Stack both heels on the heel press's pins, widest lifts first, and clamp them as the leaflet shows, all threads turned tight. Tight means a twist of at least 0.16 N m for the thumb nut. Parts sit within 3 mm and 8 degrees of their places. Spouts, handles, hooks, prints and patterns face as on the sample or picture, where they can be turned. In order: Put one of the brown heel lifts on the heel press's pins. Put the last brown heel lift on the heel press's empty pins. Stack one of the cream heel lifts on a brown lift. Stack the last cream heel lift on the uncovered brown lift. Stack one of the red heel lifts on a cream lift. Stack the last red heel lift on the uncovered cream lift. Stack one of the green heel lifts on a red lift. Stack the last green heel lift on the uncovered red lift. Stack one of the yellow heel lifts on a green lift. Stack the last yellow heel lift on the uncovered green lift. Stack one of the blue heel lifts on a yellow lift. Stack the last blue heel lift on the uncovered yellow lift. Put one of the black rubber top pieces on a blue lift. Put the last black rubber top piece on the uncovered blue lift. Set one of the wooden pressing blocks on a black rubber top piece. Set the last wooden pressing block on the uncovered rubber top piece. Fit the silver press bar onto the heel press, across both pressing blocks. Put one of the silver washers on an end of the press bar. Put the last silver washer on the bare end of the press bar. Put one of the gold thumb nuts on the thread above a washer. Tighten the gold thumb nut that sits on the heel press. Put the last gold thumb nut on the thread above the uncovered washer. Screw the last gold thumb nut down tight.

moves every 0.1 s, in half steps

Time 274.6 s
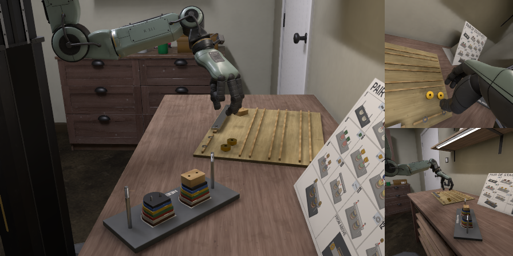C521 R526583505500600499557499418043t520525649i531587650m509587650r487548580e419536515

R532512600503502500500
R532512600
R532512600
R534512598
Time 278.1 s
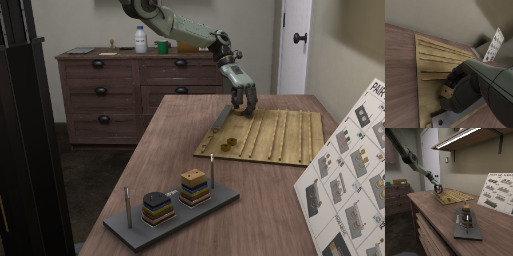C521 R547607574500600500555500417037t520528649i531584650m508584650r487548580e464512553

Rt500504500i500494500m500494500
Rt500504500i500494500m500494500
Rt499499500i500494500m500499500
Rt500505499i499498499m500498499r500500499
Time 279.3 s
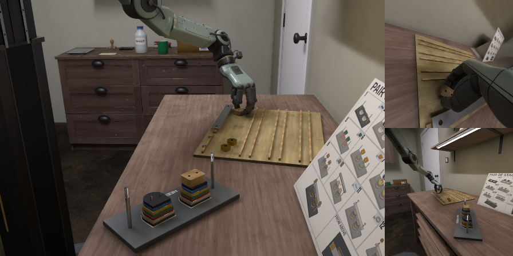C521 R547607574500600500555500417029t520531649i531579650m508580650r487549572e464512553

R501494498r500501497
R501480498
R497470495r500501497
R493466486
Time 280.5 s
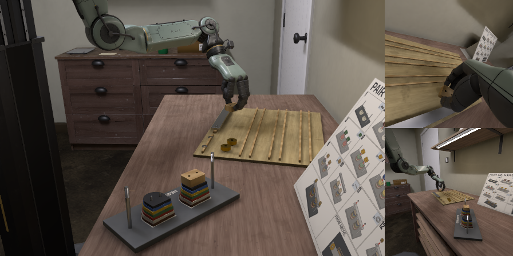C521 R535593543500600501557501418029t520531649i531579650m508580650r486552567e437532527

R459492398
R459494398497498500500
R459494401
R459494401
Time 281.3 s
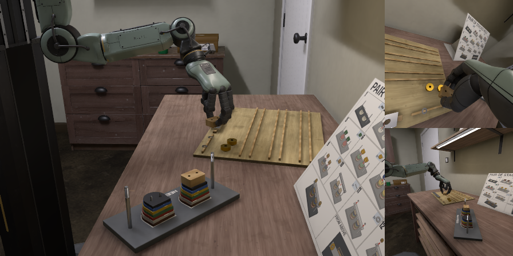C521 R518590498500600501559500419029t520531649i531579650m508580650r486552567e410537514

R461492399
R462494400
R459494401500498500500
R461492399
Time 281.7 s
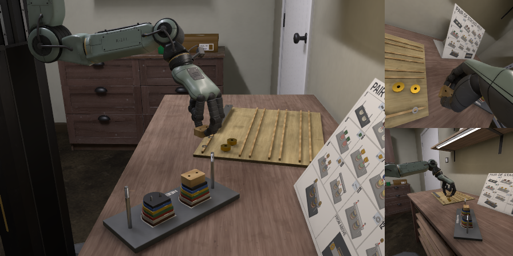C521 R509588476500600501560501420029t520531649i531579650m508580650r486552567e403537515

R461492399497500500500
R462492400497500500500
R459494401497498500500
R461492399
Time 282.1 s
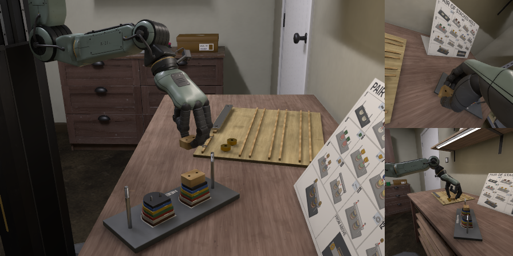C521 R500586453501600501561500421029t520531649i531579650m508580650r486552567e404537518

R461494399
R462496400499498502500
R462496400
R461500402
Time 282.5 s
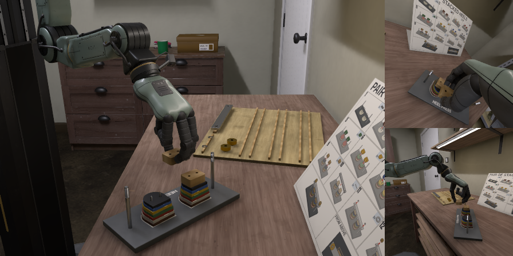C521 R491585431500600501563501422029t520531649i531579650m508580650r486552567e410537513

R463506409497500500500
R469512423
R478516441
R485518466499500502500
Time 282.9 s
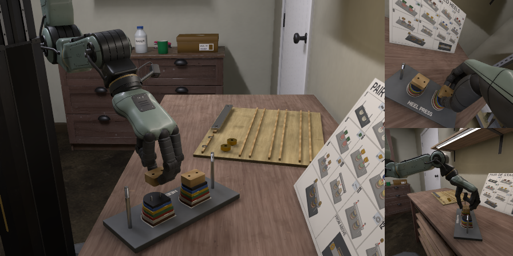C521 R485588413501600500563500422029t520531649i531579650m508580650r486552567e415536506

R493516486
R498510496
R498506499
hold
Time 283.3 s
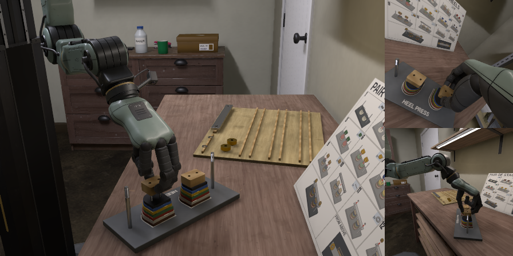C521 R483591411500600500563500422029t520531649i531579650m508580650r486552567e416536504

hold
hold
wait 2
R503504500
R504508498500502500500
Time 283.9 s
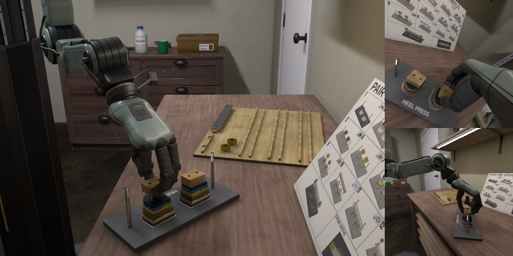C521 R484591411500600500563500422029t520531649i531579650m508580650r486552567e416536504

R501508498
R500508500
R500510500
R500512500
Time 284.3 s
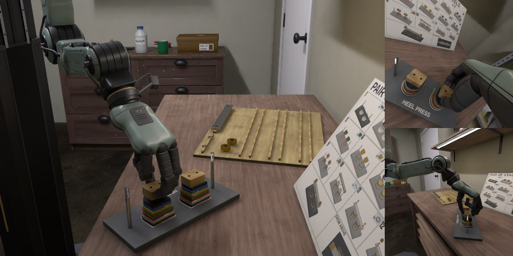C521 R484593411500600500562500422029t520531649i531579650m508580650r486552567e416536504

R500510500
R500510500
hold
hold
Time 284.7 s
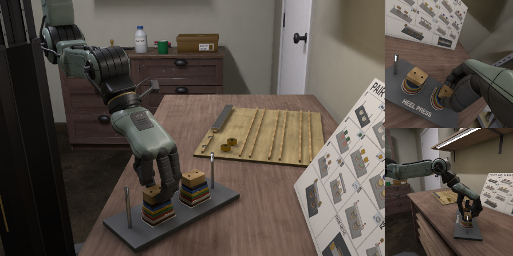C521 R484595411500600500562500422029t520531649i531579650m508580650r486552567e416536504

hold
Rt500507499i500497500m500496499
Rt500501500i500499500m500499500
Rt500499500i500501500m500501500
hold
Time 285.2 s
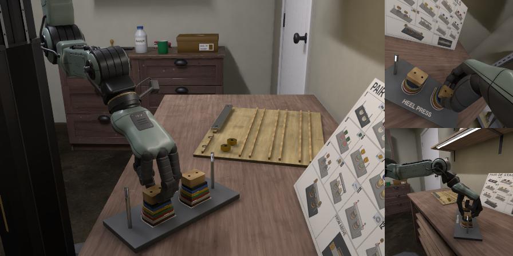C521 R484595411500600500562500422031t520530649i531579650m508580650r486552567e416536504

Rt500500499i500501500m500501500
Rt500499500i500502500m500501500
Rt500495500i500505500m500506500r500500501
Rt500495500i500506500r500498505
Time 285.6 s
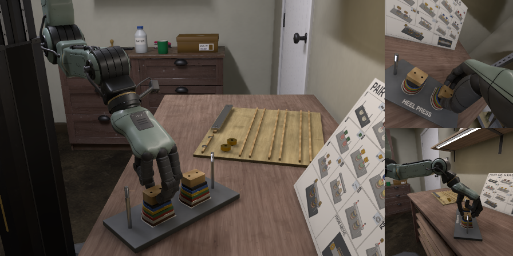C521 R484595411500600500562500422036t520528649i531582650m508583650r486552567e416536504

Rt500497500r501497508
Rt499500500r501497508
Rt500501500r500499506
Rr500499505
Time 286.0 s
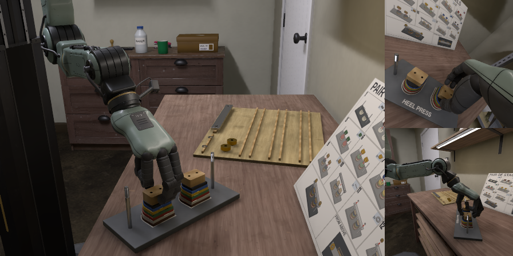C521 R484595411500600500562500422043t519525649i531586650m508587650r487549576e416536504

R500494500
R500480500
R503466505
R508454512500498500500
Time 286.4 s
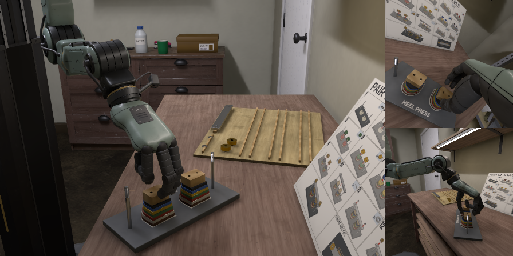C521 R484591411500600500562500422042t519525649i531586650m508587650r487548579e416536505

R516452527500496500500
R526458546500494500500
R537468567500492500500
R545478582502490501500
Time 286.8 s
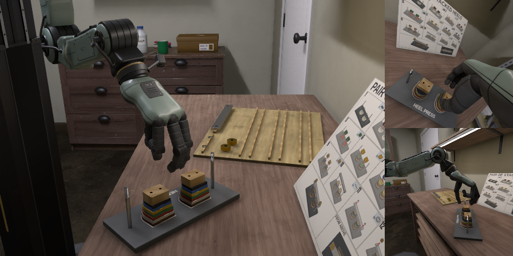C521 R490582421500600499565499424042t519525649i531586650m508587650r487548579e414537508

R549490590503488500500
R549500593501488498500
R546504593501488498500
R545506595501486498500
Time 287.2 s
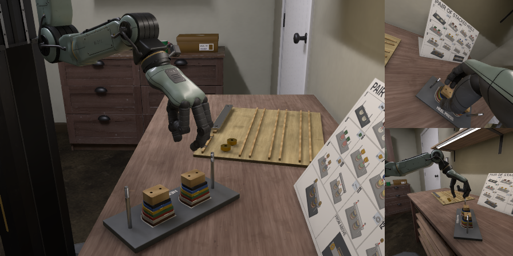C521 R500581442500600499572500431042t519525649i531586650m508587650r487548579e410537514

R543510596501486498500
R540510597501488498500
R539510598503488500500
R538512600503488500500
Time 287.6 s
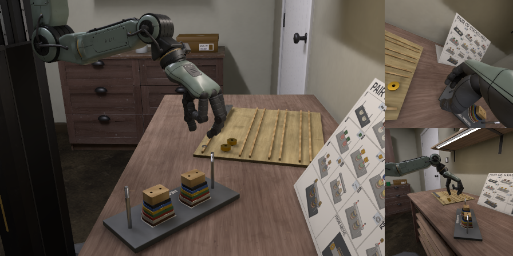C521 R508582461500600499578499437042t519525649i531586650m508587650r487548579e406537516

R536512598501488498500
R534510598501488498500
R531510599503488500500
R529512600503486500500
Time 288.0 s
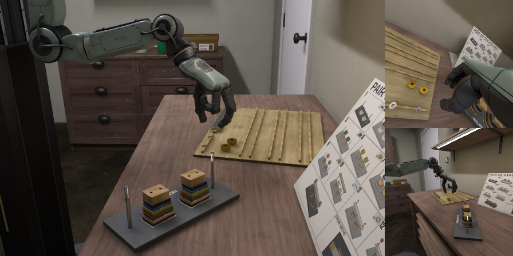C521 R516585486500600499584499445042t520525649i531586650m508587650r487548579e404537515

R528512602503486500500
R527510603503488500500
R525508602501488498500
R522510602500488500500
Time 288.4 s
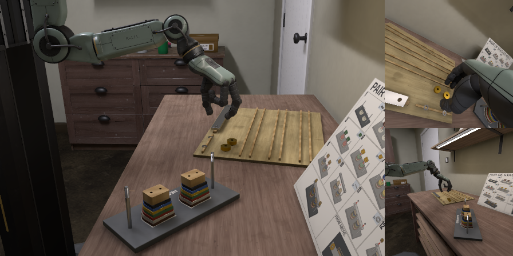C521 R522587509500600499588499453042t520525649i531586650m508587650r487548579e407537514

R520510602502488501500
R518510604503488500500
R517512602503488500500
R515514604503486500500
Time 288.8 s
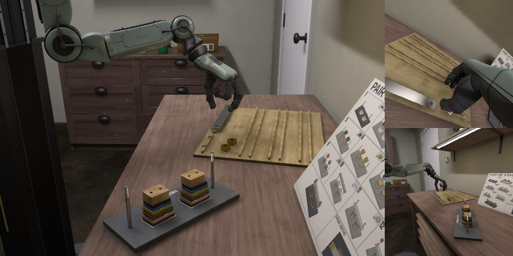C521 R526590532500600499592499462042t520525649i531586650m508587650r487548579e414537515

R512518601503488500500
R509520599503488500500
R509524587502490501500
R506526569502492501500
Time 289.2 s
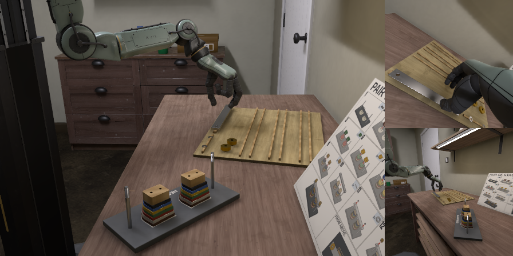C521 R528594554500600499595500470042t520525649i531586650m508587650r487548579e421536520

R503526548503494500500
R500522524
R501514508501498498500
R500508503
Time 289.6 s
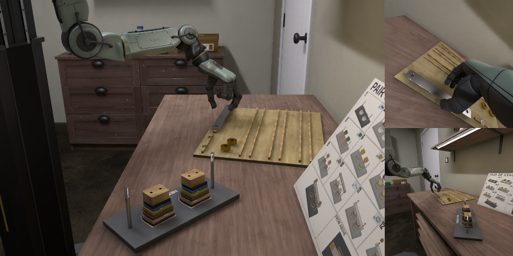C521 R528599561500600500596500473042t520525649i531586650m508587650r487548579e424536522

R500504500
hold
R500500500
hold
hold
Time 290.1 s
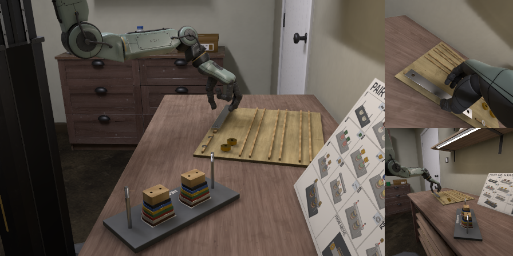C521 R528600561500600500596500473042t520525649i531586650m508587650r487548579e424536522

R501512498t500501500i500498500m500498500
R503522497t500505499i500496499m500496499r500500499
R501528498t500501500i500498500m500498500r500500501
R500528500t500502500i500498500m500498500r500501500
